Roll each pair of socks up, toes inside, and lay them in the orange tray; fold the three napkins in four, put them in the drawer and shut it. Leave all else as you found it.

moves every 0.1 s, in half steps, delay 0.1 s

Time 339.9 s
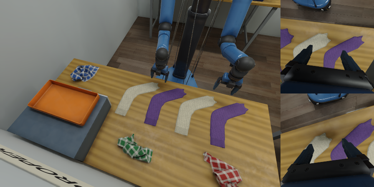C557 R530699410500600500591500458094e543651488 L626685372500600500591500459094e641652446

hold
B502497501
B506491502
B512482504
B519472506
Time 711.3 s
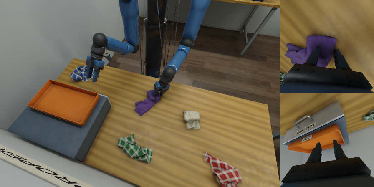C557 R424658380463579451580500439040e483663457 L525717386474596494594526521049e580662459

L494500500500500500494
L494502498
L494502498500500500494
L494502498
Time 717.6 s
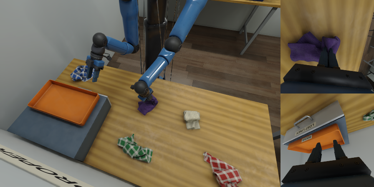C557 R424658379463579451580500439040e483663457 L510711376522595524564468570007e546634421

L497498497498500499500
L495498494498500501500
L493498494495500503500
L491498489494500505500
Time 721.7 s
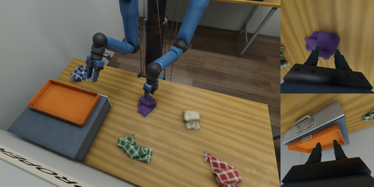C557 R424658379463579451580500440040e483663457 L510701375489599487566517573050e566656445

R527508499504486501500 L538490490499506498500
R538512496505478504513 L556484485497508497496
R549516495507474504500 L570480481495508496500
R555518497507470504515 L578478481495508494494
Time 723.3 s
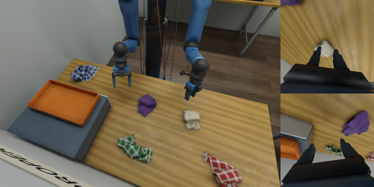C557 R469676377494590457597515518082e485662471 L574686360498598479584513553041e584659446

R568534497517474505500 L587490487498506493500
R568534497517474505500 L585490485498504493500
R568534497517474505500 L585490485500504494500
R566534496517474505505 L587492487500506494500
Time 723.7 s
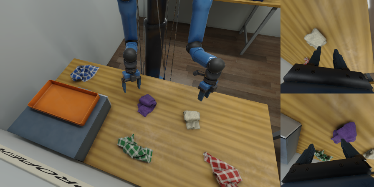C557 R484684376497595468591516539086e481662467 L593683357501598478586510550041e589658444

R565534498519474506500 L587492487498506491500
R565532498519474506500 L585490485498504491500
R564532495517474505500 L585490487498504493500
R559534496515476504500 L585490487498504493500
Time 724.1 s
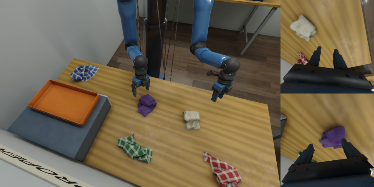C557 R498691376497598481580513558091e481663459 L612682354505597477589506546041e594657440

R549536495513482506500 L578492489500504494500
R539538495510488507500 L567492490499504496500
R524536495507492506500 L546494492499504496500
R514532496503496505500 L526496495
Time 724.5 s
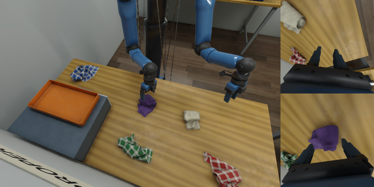C557 R509699374494599490572511569091e483663452 L629680352508597476590503543041e600655436

R507522496501500504500 L511498499
R503512497
R501506498
R500502500500500500500
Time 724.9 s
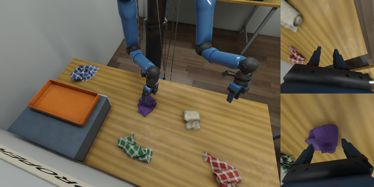C557 R510704373491599491571513569091e484663450 L631680352509597476591502542041e601654435

hold
hold
R500502500
R500508500
R499518502
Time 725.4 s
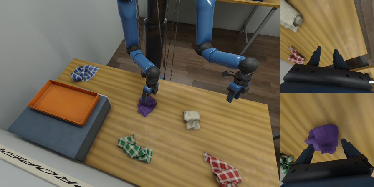C557 R510704373491599491571513569091e484663450 L631680352509597476591502542041e601654435

R499524502
R500530500
R500534500
R500532500
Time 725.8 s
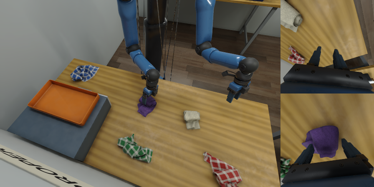C557 R510711373491599491571513569091e484663451 L631680352509597476590502542041e601654435

R500528500501500498497
R500520500
R498510499
R496504499
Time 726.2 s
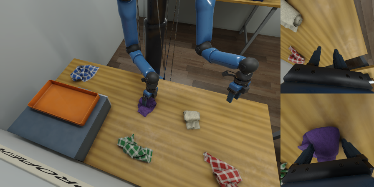C557 R510716373492599492571512569091e483663452 L631680352509597476590502542041e601654435

R497502497
R497500497
R497500495502500499500
R495500494502500499494
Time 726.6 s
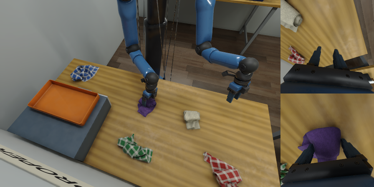C557 R509716373492599492571512569088e483663451 L631680352509597476590502542041e601654435

R495500494
R495500496501500498494
R497500497
R497500497501500498494
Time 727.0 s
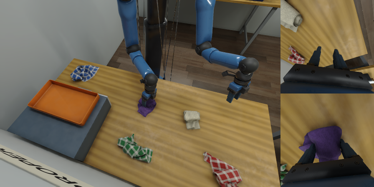C557 R508717372493600493571510570077e484663450 L631680352509597476591502542041e601654435

R495500496
R495502496502500501494
R497502497
R499500498500500500494
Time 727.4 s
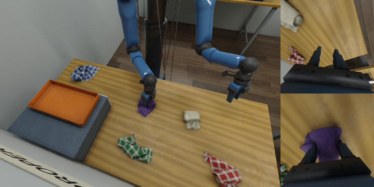C557 R507717371493600494571509570066e484663450 L631680352509597476590502542041e601654435

R498500499
R498500499501500498494
hold
R500500500500500500494
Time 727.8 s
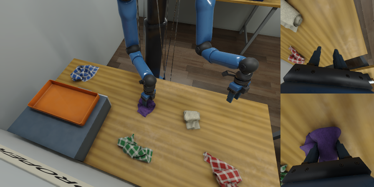C557 R507717371494600494571508570054e484663449 L631680352509597476590502542041e601654435

hold
R500500500500500500494
hold
R500500500500500500494
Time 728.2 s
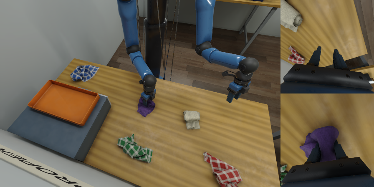C557 R507717371494600494571508570043e484663449 L631680352509597476591502542041e601654435

hold
R500500500500500500494
hold
R500500500500500500494
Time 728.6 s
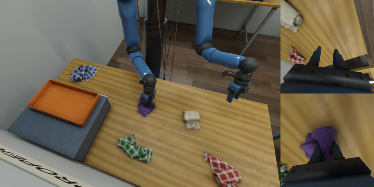C557 R507717371494600494571508570032e484663449 L631680352509597476590502542041e601654435

hold
R500500500500500500494
hold
R500500500500500500494
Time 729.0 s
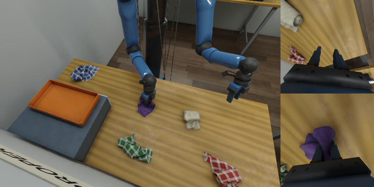C557 R507717371494600494571508570023e484663449 L631680352509597476590502542041e601654435

hold
R500500500500500500494
hold
R500500500500500500494
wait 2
R498496499
R496488499
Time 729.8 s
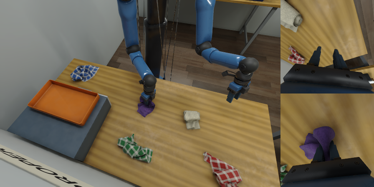C557 R507717371494600494571508570020e484663449 L631680352509597476590502542041e601654435

R492476498498500501500
R491464495
R490454493496500501500
R488448492492500498500
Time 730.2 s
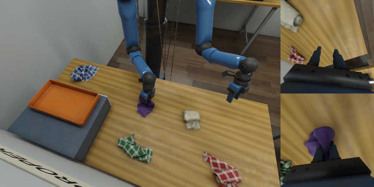C557 R506710370494600493571510570019e484663449 L631680352509597476590502542041e601654435

R485448494490502497500
R485448494488504497500
R484448491488508497500
R482450489489512495500
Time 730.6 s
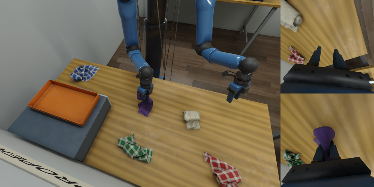C557 R503699368496599485573513567019e483663450 L631680352509597476591502542041e601654435

R481450488488514492500
R481450488488514492500
R480450490492514491500
R480450490494514492500
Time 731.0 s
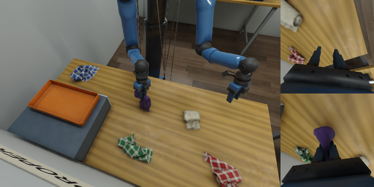C557 R498688366500597477580514558019e483663451 L631680352509597476591502542041e601654435

R482456491494514492500
R486462492494512492504
R490472493495508494500
R495484496496504499500
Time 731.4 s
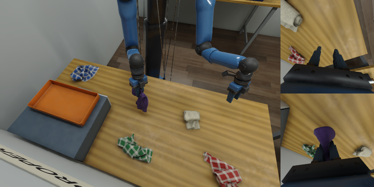C557 R495679364503596472586511550019e483663448 L631680352509597476590502542041e601654435

R498492499496502499500
hold
hold
hold
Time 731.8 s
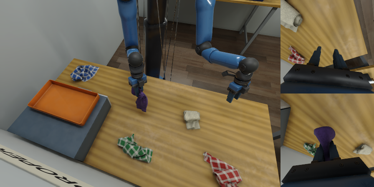C557 R494677363504596471586512549019e483663448 L631680352509597476591502542041e601654435

hold
hold
hold
hold
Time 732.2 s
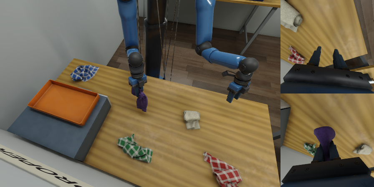C557 R494677363504596471586512549019e483663448 L631680352509597476591502542041e601654435

hold
hold
hold
hold
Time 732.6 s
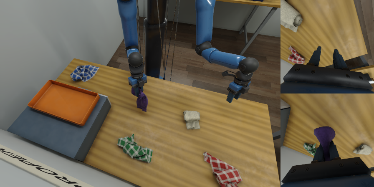C557 R494677363504596471586512549019e483663448 L631680352509597476590502542041e601654435

hold
hold
hold
hold
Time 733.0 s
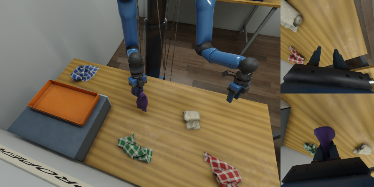C557 R494677363504596471586512549019e483663448 L631680352509597476590502542041e601654435

hold
hold
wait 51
R493494496494504498500
R486484492486506498500
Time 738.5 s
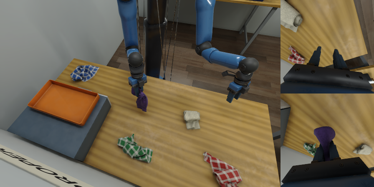C557 R494677363504596471586512549019e483663448 L631680352509597476590502542041e601654435

R474470488483508495500
R460456486481512494500
R449446483481516494500
R445442480481518493500
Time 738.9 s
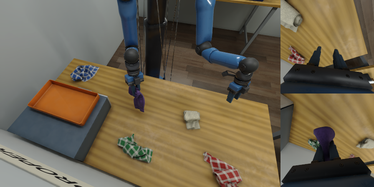C557 R489671361505591459589514542019e482663450 L631680352509597476591502542041e601654435

R444438478481518493500
R442438479481518493500
R441440481483518493500
R440442483485518494500
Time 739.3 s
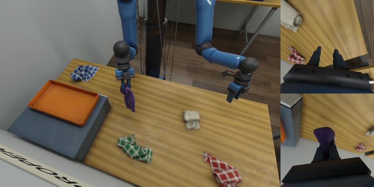C557 R476658356504584446595514528018e481663446 L631680352509597476591502542041e601654435

R435448486489518495500
R429454488491520495500
R424464491492520498500
R419474493494522500504
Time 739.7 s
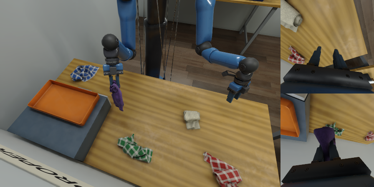C557 R462647353500579439598511514018e477661438 L631680352509597476591502542041e601654435

R418478497496522501500
R415480499496522499500
R415480499496522499500
R415482499498522501500
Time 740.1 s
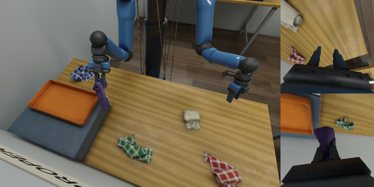C557 R444642352490577437599511498018e471660433 L631680352509597476591502542041e601654435

R415484500499522502500
R416488503501518502500
R416494509504516501500
R417500514504514501500
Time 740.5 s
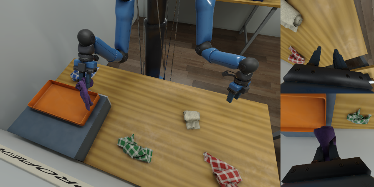C557 R425638352480576438598512483018e463657428 L631680352509597476591502542041e601654435

R416502517506510502500
R416504517506510502500
R416504517508510500500
R418506518508510500500
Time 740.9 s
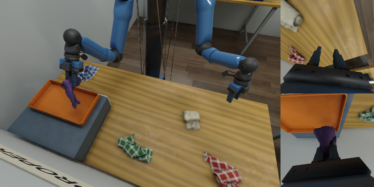C557 R407639355475579443596513476018e455654426 L631680352509597476591502542041e601654435

R417506520508510500500
R417504520509510498500
R418504518509510496500
R418506518509510496500
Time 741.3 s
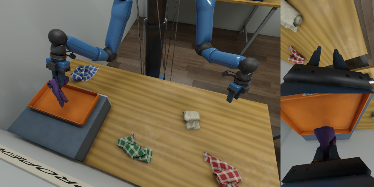C557 R388640359472583451595514470018e446650424 L631680352509597476591502542041e601654435

R419510520509508496500
R422514524510506495500
R426522525511504491500
R430528526512502489500
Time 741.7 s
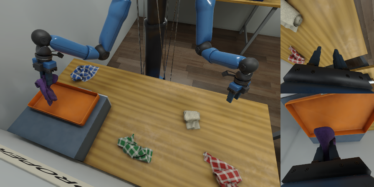C557 R370643363473587459593513467018e436643423 L631680352509597476591502542041e601654435

R441530525513502485500
R450528521513500483500
R466520515510500486500
R480512511507500490500
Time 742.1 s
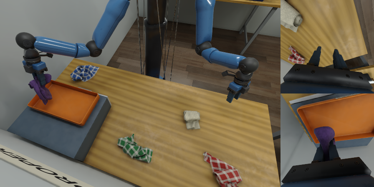C557 R357649368484593467594505467018e426636422 L631680352509597476591502542041e601654435

R492504506506500495500
hold
hold
hold
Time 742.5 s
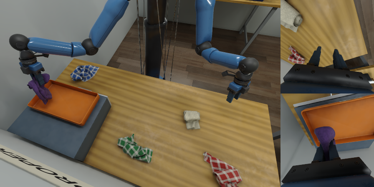C557 R354651370488595471595502468018e423633422 L631680352509597476591502542041e601654435

hold
hold
hold
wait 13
R503502505501500496500
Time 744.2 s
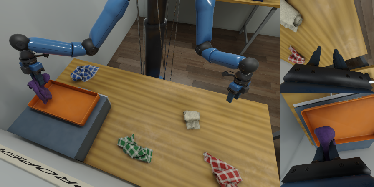C557 R354651370488595471595502468018e423633422 L631680352509597476590502542041e601654435

R505504510502500494500
R510508517501500490500
R514514525502500484500
R518520524504498480500
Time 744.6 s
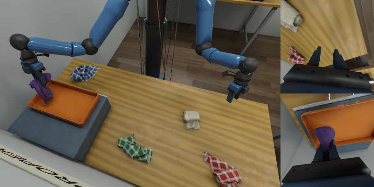C557 R356653372493596472595497468018e422633422 L631680352509597476590502542041e601654435

R520524516504496480500
R522530504500496479504
R524532496497498480500
R528532489497496480500
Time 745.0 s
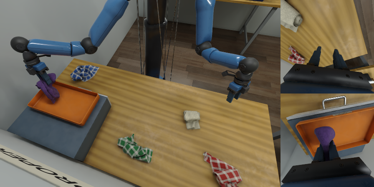C557 R360659375509596474594483470017e421632424 L631680352509597476591502542041e601654435

R529530485497496480500
R530528484495496480500
R528528481496496478500
R529530479496496478500
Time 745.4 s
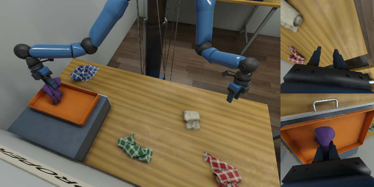C557 R367666372524593472591469474017e421632424 L631680352509597476590502542041e601654435

R527528479494496477500
R527528479494496477500
R527526479494496477500
R529526479492496479500
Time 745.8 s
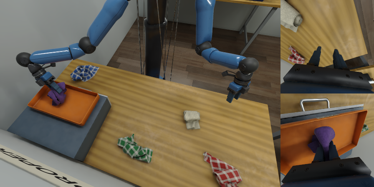C557 R373672367540587470586453478017e420630422 L631680352509597476591502542041e601654435

R526524481492496479500
R517522484493498481500
R509518490496498486500
R501514496496498491500
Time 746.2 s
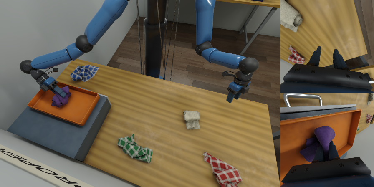C557 R377678363553578466578440483017e417626421 L631680352509597476591502542041e601654435

R496510501
R495506503499500498500
R497504503499500498500
hold
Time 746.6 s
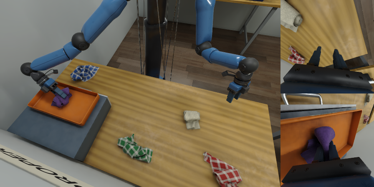C557 R377680363556576466576437484017e414621420 L631680352509597476591502542041e601654435

hold
hold
hold
R498500501
R495498503502500501500
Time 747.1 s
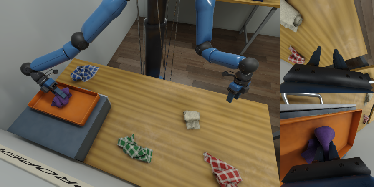C557 R377680363556575466576437484017e413620420 L631680352509597476590502542041e601654435

R493496504501500502500
R492496506501500504500
R490498505501500502509
R490496505
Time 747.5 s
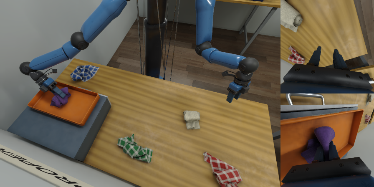C557 R375679364554577466577439484017e413620420 L631680352509597476591502542041e601654435

R488494505501500502517
R488494505
R488492505501500502525
R486492506502500507500
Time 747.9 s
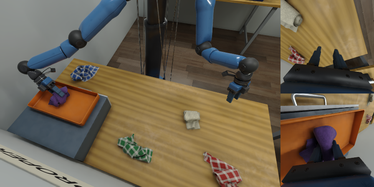C557 R372678365553578467578440483041e411617420 L631680352509597476590502542041e601654435

R484492506503502511511
R484494506504502514500
R481494507506502516510
R479494507507504519500
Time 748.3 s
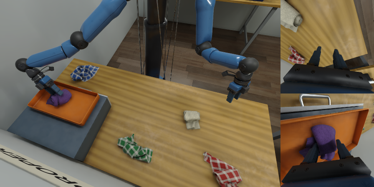C557 R368677366546583469583448481065e412620420 L631680352509597476590502542041e601654435

R481496507507504519505
R479494507507504519500
R479494508507504521500
R477492508506504523500
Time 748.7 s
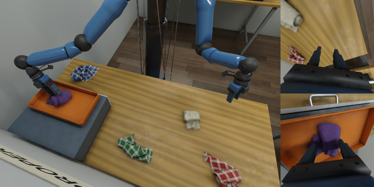C557 R364676367532591472589461476073e415624421 L631680352509597476590502542041e601654435

R479490508508504523495
R483484508508504523500
R490478505506504523493
R498468501502504521500
